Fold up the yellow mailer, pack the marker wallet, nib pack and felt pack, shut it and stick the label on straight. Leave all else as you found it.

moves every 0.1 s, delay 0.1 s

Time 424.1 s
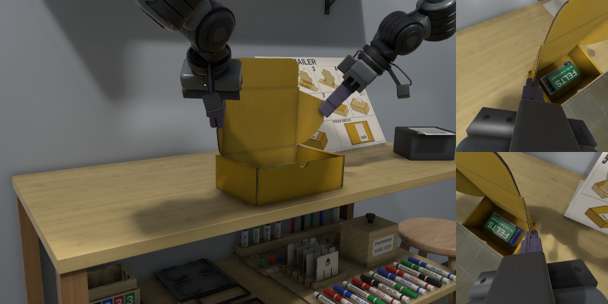C512 R546528485438575523532497595002e658440481 L492528450504575566600503491002e442438353

R496503488503521505500 L513503498506479501500
R496503489504521505500 L512503500507479501500
R495504489504521506500 L512503500507480501500
R495505489505520507500 L512504500508480501500
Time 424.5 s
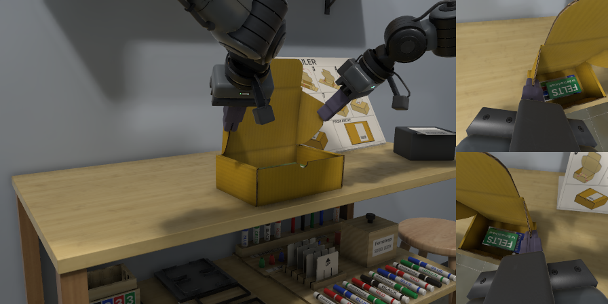C512 R545529480445569547562496579001e654452467 L497529449480569569597504525002e456451352

R496506489506519508500 L512506500511480502500
R497508489508518510500 L512507500513482503500
R497509490509516511500 L511508499514485504500e557521499
R498510491511514512500 L510509498516487505500e560516493
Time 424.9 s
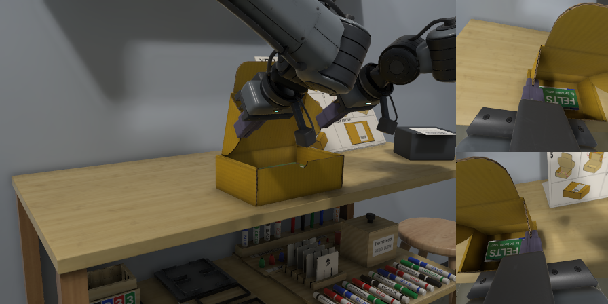C512 R544532475453556568582499557001e643464449 L502532449457556571585500552002e477464355

R500513492514509513500e472511462 L508512496518491507500e558511496
R502514493516505513500e472508459 L506513495519496509500e554507502
R504514495516501510500e471505462 L504513495516500511500e548504507
R504514497516498508500e467503468 L501513495514502511500e547502516
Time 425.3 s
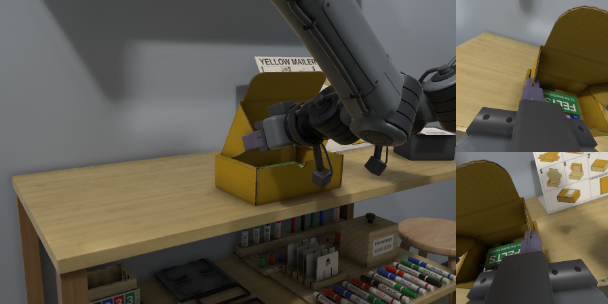C512 R544537472452530583587505548001e631469432 L505538447443530577579495561002e503470354

R504511498512498505500e470502477 L501510496510503508500e537500518
R502506498505499502500e484501488 L502505498504501503500e518500510
L501502499501500500500
hold
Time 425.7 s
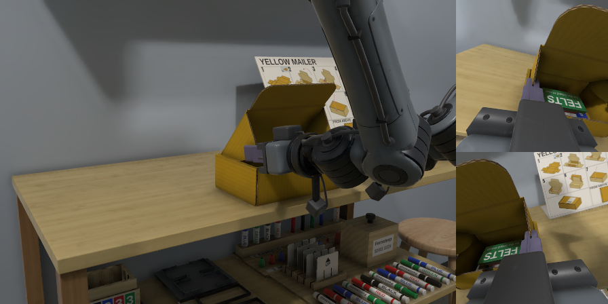C512 R545541471448514584585504552001e620469422 L505541445443515581581496558002e518470360

hold
L501500500500500500523
hold
hold
